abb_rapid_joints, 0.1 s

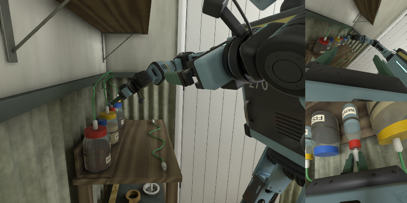R joints 98 65 -101 96 31 -48 76, 617 -455 191, 76 -23 -60, 26 96 -3, 15. L joints 40 38 -5 123 -71 64 -8, 409 145 398, 18 -98 -7, -88 -19 43, 110. Torso joints 489. Base. Camera 548 502 399, -15 -97 -21, -99 15 0
T_ROB_R: MoveAbsJ [98.3,64.8,-101.5,96.4,30.8,-47.7,76.0], vmax, fine, tool0;
T_ROB_R: g_MoveTo 15.0;
T_ROB_L: MoveAbsJ [40.0,37.5,-4.5,123.1,-70.6,64.4,-8.4], vmax, fine, tool0;
T_ROB_L: g_MoveTo 110.0;
Set_torso [488.5];
Set_base [0.0,0.0,0.0];

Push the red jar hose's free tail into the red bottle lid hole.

T_ROB_R: MoveAbsJ [97.7,64.2,-101.7,95.3,31.5,-47.1,75.8], vmax, fine, tool0;
T_ROB_R: g_MoveTo 0.2;
T_ROB_L: MoveAbsJ [40.4,37.5,-4.7,123.0,-70.7,64.4,-8.3], vmax, fine, tool0;
